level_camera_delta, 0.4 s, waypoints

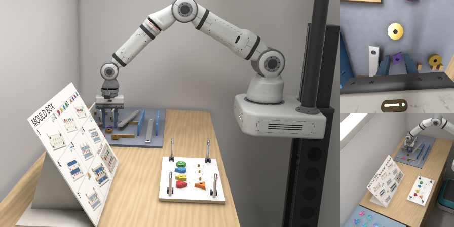R -227 513 1657, 0 100 0, -99 0 -12, 34. Base. Camera 537, 1 27 96, 100 -4 0

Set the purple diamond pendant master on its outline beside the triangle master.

R500500500500500500466 B500500500
